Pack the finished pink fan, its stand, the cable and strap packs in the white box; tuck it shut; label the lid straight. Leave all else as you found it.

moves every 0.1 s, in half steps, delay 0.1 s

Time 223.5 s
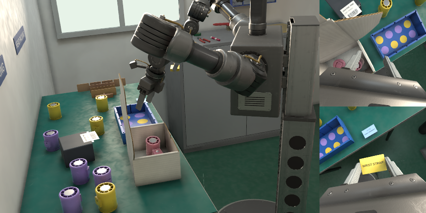C523 R510634680458591505512500599068e566554728 L471634568464591522552500586064e485554496

B491501436
L501500501 B491501431
R501500501500502500500 B490501425
R502500501 B490501422
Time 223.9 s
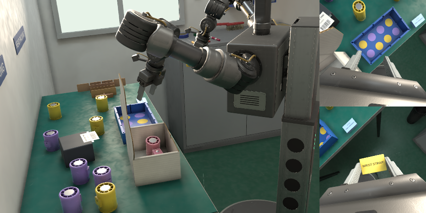C523 R535634694460591513532500595068e600553729 L474634593469591529568500573064e473554520

B489501420
R503498499 B489501419
B489501420
B489501420
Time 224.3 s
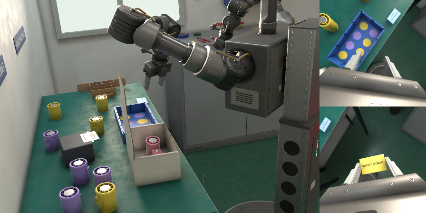C523 R567634704465591523555500584068e639553722 L483634621477591535584500554064e464554550

B489501423
B490501427
B491501431
B492501436
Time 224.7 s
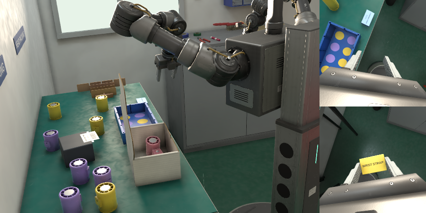C523 R599634706471591530572500569068e672553708 L498634644486591540594500534064e464554579

R498500500 B493501444
B493501451
L498500498 B494501459
B496501468
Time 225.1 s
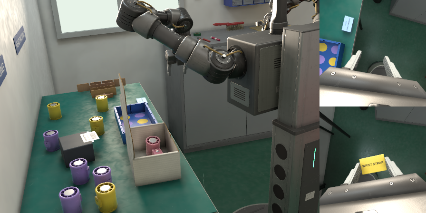C523 R619634703476591534582500557068e692553694 L510634657492591541598500520064e467554598

R498500500 B498501478
L496500500 B498501487
R496500500500498500500
hold
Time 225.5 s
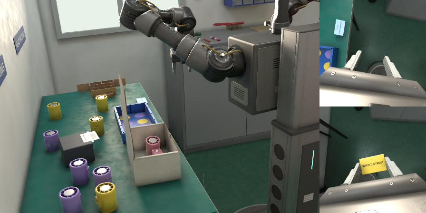C523 R625634702477591535584500554068e697553689 L514634660494591542599500515064e468554603

hold
hold
hold
L480508504500500500504 B500500500
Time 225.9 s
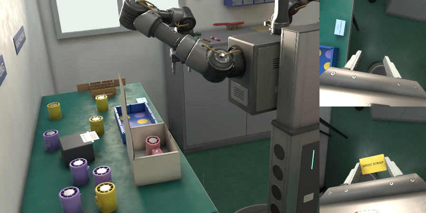C523 R624634702477591535584500555068e697553690 L514634660494591542599500515064e468554603

L458516511500498500500
L428530517
L408538524498496500500
L394542526498496500500
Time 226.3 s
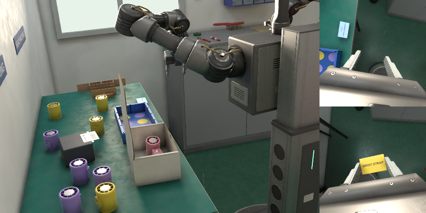C523 R625634702477591535584500555068e697553690 L502639663493591541599500517068e461563598

L395542528500496500500e463558459
L393542528500496500500e471550463
L394542526500496500500
L394542526500496500500
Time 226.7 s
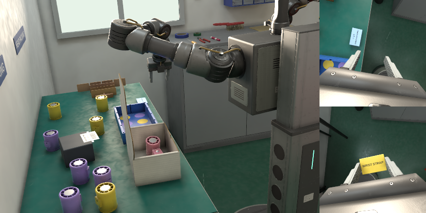C523 R625634702477591535584500555068e697553690 L481648669492591540598500519068e454574590

L399540528500496500500
L414534524500496500500
L440524517500496502500
L468512509500498502500
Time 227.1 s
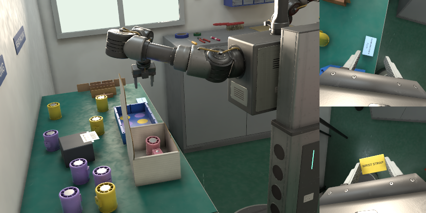C523 R624634702477591535584500555068e697553689 L464655673492592539598500522068e452580588

hold
hold
hold
hold
L500514510
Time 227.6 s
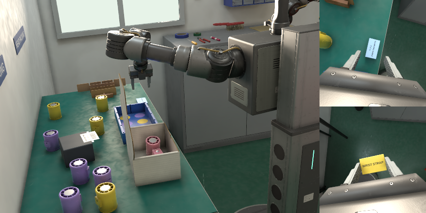C523 R624634702477591535584500555068e697553690 L462655673491592539598500522068e452581589

L498532520500502500500
L497560532500504500500e503522530
L495578536502504500497e505530538
L495580530
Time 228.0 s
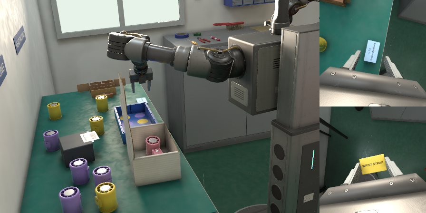C523 R625634702477591535584500555068e697553689 L462665679492592539598500520068e453585594

L496568520
L498554512
L498540508500500500497
L500522504
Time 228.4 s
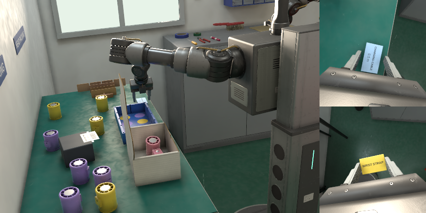C523 R624634702477591535584500555068e697553689 L461676682492591540598500520062e453590598

L500510502500500500497
hold
L500500500500500500497
hold
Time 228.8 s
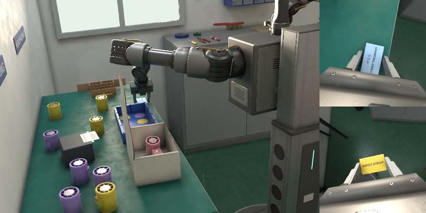C523 R625634702477591535584500555068e697553689 L461678682492592539598500520056e453591599

L500500500500500500497
hold
L500500500500500500497
hold
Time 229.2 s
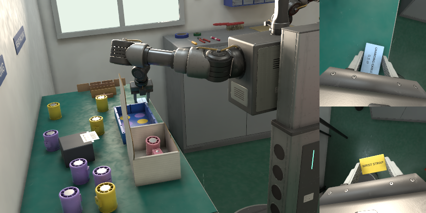C523 R624634702477591535584500555068e697553689 L461678682492592539598500520050e453591599

L500500500500500500497
hold
L500500500500500500497
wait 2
L502478494
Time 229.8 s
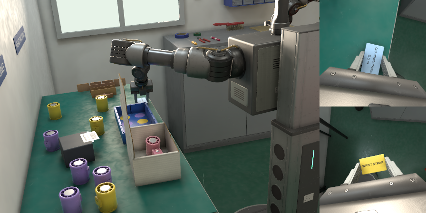C523 R624634702477591535584500555068e697553689 L461678682492592539598500520048e453591599

L504452490
L504418484
L508400478
L520392474500498500500e501444468
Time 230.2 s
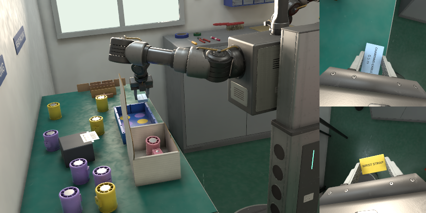C523 R624634702477591535584500555068e697553689 L461667680492591540598500520048e453585594

L539398469500496500500e506442474
L565418467500494500500
L589440464500492500500
L603456464498492500500
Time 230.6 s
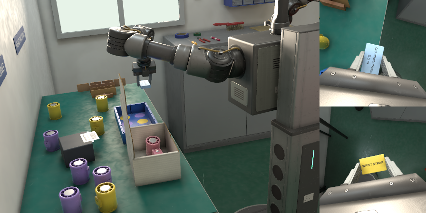C523 R624634702477591535584500555068e697553690 L471649674491591540597500523048e454575591

L609462464498490500500
L611464466498490500500e535438541
L611464466500490500500e551418545
L609464464498490498500e561410545
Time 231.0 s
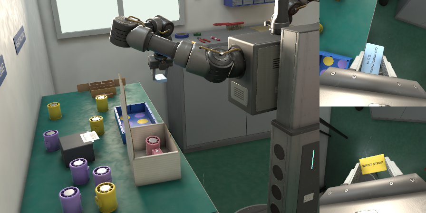C523 R624634702477591535584500555068e697553690 L492641667488591539596500529048e461564598

L605466464498490498500e567416547
L587472470
L566480479500496500500
L536490487
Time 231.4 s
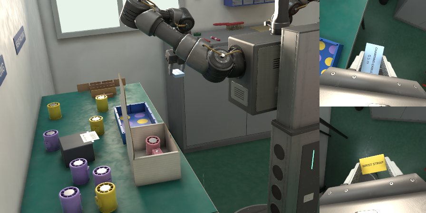C523 R625634702477591535584500555068e697553690 L510635661486591538594500534048e472550606

hold
hold
hold
hold
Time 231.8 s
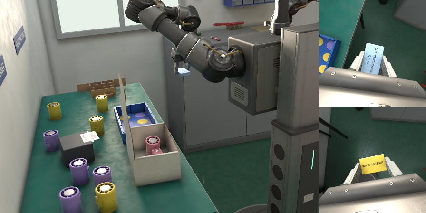C523 R624634702477591535584500555068e697553690 L513634660486591538594500535048e474549607

B499500503
B496500512
B492500527
R498498496 L498500496500498500500 B488500542
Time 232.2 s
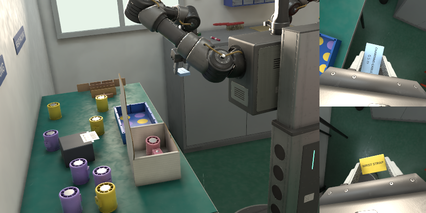C523 R622634702476591535583501556068e694553691 L512634657485591538593500537048e473549600

R496498496 B485499554
R496498498 B482499563
L498498496 B480499569
B479498573
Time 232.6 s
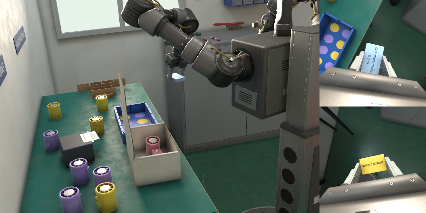C523 R604634695471591530572500569068e675553697 L503635633479591535585500553048e474549569

B478498577
B478498575
B479498570
R500500500 B481499565
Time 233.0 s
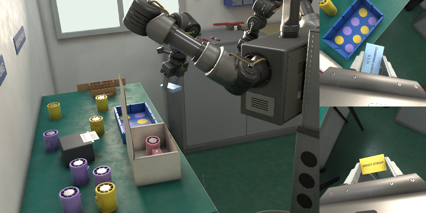C523 R581634683465591523555500584068e650553701 L496634599472591529571500570048e483549530

B483499555
R501500503 L501500503 B486499545
L501500503 B490499533
B495500519
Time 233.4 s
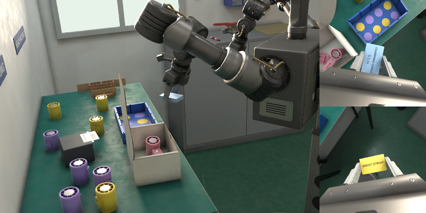C523 R568634671461591517541500591068e635553699 L497634575467591524559500581048e493549508

R502502504 L500500504 B498500507
L498502506 B500500508
B500500518
L501500498 B500500530
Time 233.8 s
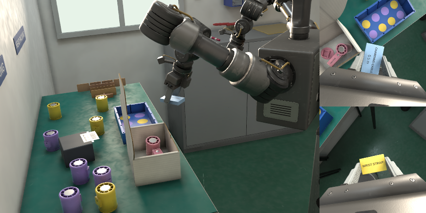C523 R565634669461591516538500593068e630553700 L497634571466591523556500583048e495549503

B500500541
R498498496 L499500494 B500500551
B500500559
R498500499 B500500565
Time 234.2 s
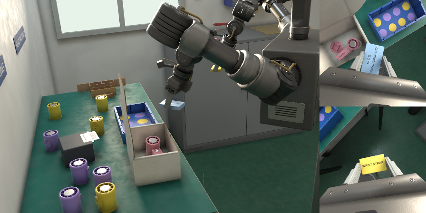C523 R550634659459591510525500597068e609553699 L497634553464591518545500589048e505549485

L501498499 B500500570
B500500575
B500500578
B500500581
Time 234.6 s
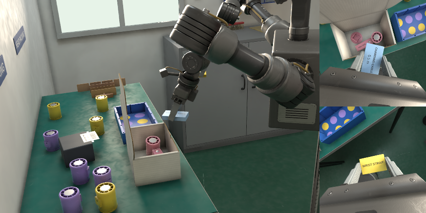C523 R532634644458591503507500600068e586553694 L499634530461591511528500596048e518549466

B500500580
B500500578
B500500573
B500500568
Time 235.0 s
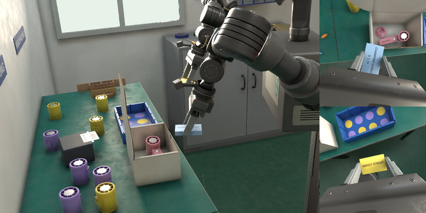C523 R514634619459591493483500599068e554553681 L509634500459591502504500600048e542549443

B500499561
B500499554
B500499544
B500499534
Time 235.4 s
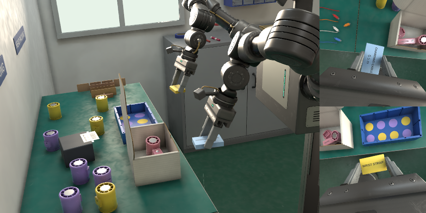C523 R503634595461591484463500593068e529553663 L523634478460591493484500599048e569549428

L498500502 B500499524
R501500504 B500499513
L499500504
hold
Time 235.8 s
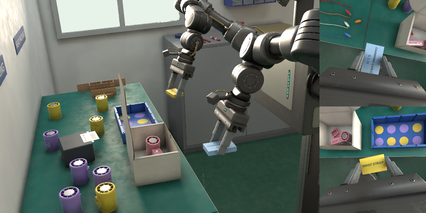C523 R501634588462591482458500591068e524553658 L528634472460591491478500597048e574549426

hold
hold
L500500498
hold
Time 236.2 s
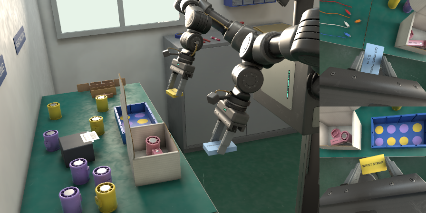C523 R501634588462591482458500591068e524553659 L528634473460591491478500597048e574549426

hold
hold
L484504515e485490521 B500500500
L464508530500498500500e467482544
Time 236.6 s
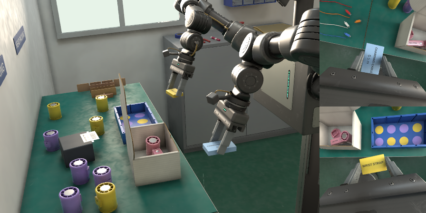C523 R502634588462591482458500591068e524553659 L527635473460591491478500597048e573548427

L437514551500496500500e442486566
L418518566500496500500e423500577
L409522574500496500500e416514584
L407522574500496500500e421520586
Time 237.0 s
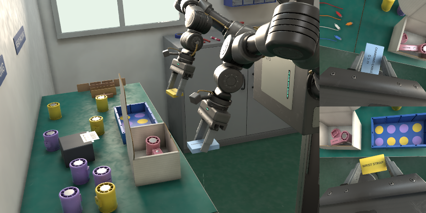C523 R501634589462591482458500591068e524553659 L512638485461592490475500597048e560548442

L409522574500494500500e429524587
L411522575e435526588
L409522578500496502500e440530591
L407522576500496502500e444532592
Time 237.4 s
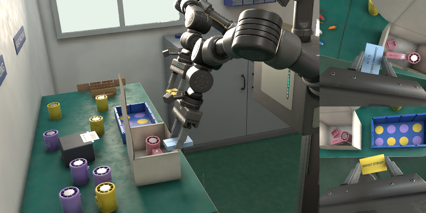C523 R501634588462591482458500591068e524553658 L494643500462592488472500596048e546553459

L407522574500494502500
L410520571
L426518559500496502500
L447512545
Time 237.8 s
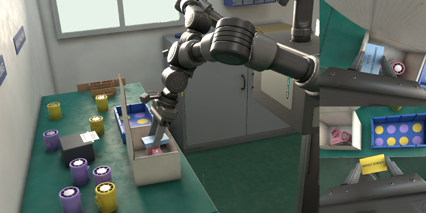C523 R501634588462591482458500591068e524553658 L478646512462592487469500595048e539558473

L471506523
hold
hold
hold
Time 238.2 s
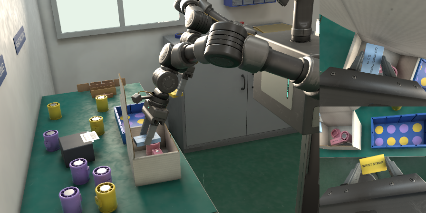C523 R501634588462591482458500591068e524553659 L473648516462591487468500595048e536562481

hold
L498518498
L493540495
L491570493
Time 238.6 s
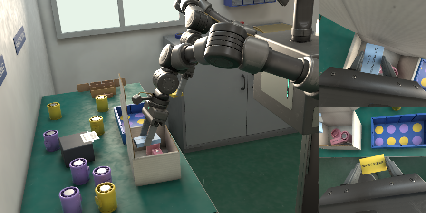C523 R502634589462591482458500591068e524553659 L473651516461591487468500595048e535564481

L489588494
L491586495
L494570499e487544506
L498554498500500500500
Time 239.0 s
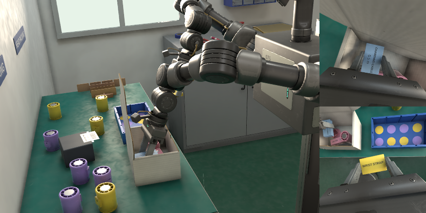C523 R501634588462591482458500591068e524553659 L471667515462591487468500595048e531575482

L498542500500500500510
L498524498
hold
hold
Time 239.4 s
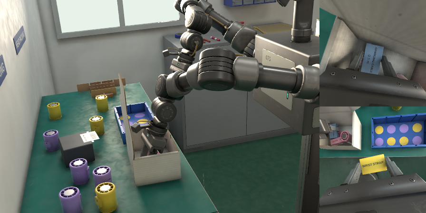C523 R501634588462591482458500591068e524553659 L470673515462591487468500595058e530579482

hold
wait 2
R493504481 L502478500
R487508460500502500500 L506450501
R477512431500504500500 L509418503
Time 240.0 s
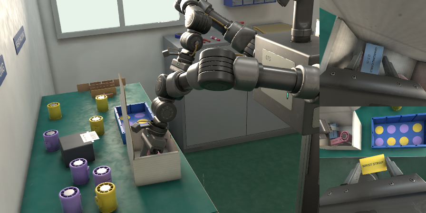C523 R500635586462591482458500591068e522553655 L471670515462591487468500595058e531576482

R469514410500504500500 L512398498
R465518396500504500500 L527392490500502500500
R465518394500504500500e465502384 L544406475500506500500e539420455
R465518394500504500500e474504387 L565434453500510500500
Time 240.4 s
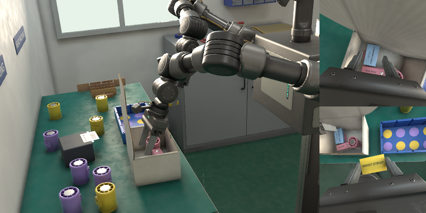C523 R494638569462591483461500592068e514553634 L474651514461591487469500595058e537562477

R465516394500504500500 L583460438500512500500
R464520392500504500500 L593476426500514500500
R462518393500504500500 L593480426500516500500
R462520393500506500500 L593480426500516500500
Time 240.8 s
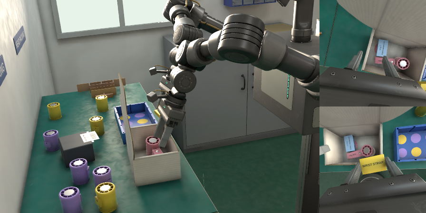C523 R487642548462591485463500593068e510557612 L490643502459591491477500597058e547553458

R465518394 L596480428500516500500e569474402
R465518396498504502500 L595478426500516500500e577476402
R466516400498504502500 L595480426500514498500e584484403
R470514418 L595480426500514498500e592492404
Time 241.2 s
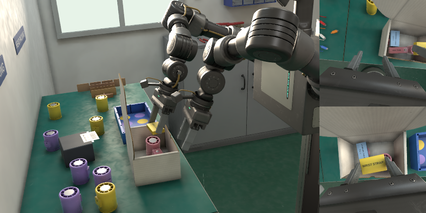C523 R480646527462591486466500594068e510562591 L509638488458591495488500599058e561549438

R478508441500502500500 L590482431500514500500e595500410
R489504469 L576484443500512500500e583504426
L556488460500510498500e564506445
R498500500 L531494479
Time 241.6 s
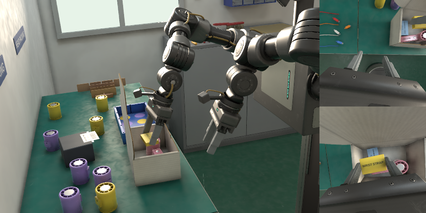C523 R477647517462591487468500595068e512565583 L524635476457590499496500600058e575549425

hold
hold
hold
hold
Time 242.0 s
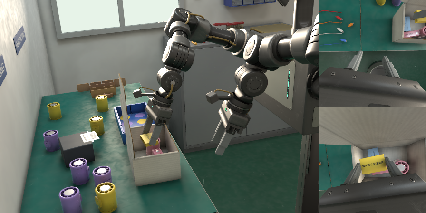C523 R476648517462591487468500595068e512565583 L527634473458591500499500600058e580549422

hold
R500498502 L500500500
hold
R501500504
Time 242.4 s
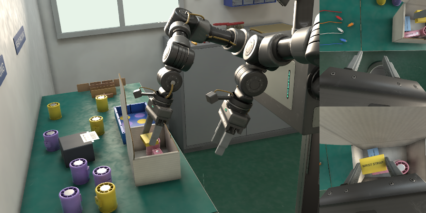C523 R476647517461591487468500595068e512565583 L528634473458591500499500600058e580549422

R500500502
hold
hold
R496516503500502500500
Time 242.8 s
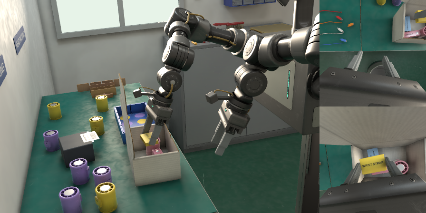C523 R476647517461591487468500595068e512565583 L528634473458591500499500600058e580549422

R492534503
R488558502
R486574500
R488572498
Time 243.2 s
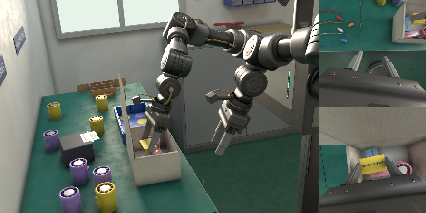C523 R474657517461591487468500595068e509572582 L528634473458591500499500600058e580549422

R489560498
R491544495
R494534499498500502510e497520492
R494520501
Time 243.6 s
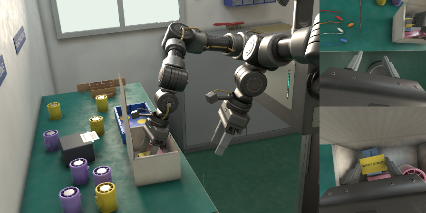C523 R472668517461591487469500595068e508579581 L528634473458591500499500600058e580549422

R498508500500500500500
R500500500
hold
hold
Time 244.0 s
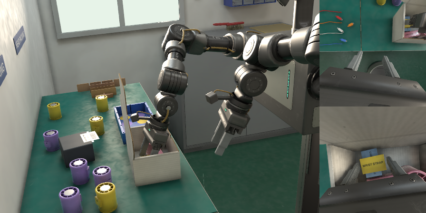C523 R472669517461591487469500595078e508579580 L528634473458591500499500600058e580549422

R504478501 L486492498500508500472
R511452504 L467484495498516500500
R517418505 L444474493498526498500
R522398509500498500460 L430468491498534498500
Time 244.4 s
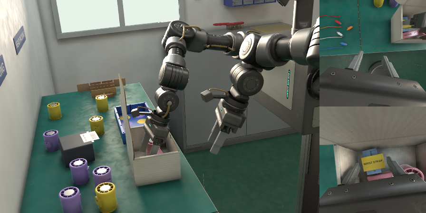C523 R474660517461591487468500595078e509573582 L522632472459591503509501600041e580551420

R522388521502490500460 L419462491498540498500
R520388533502480498460 L418462491498542498500e487504506
R518390546504470497462 L418462493498542498500e481496517
R517394554505462495500e521424582 L422464494498540498500
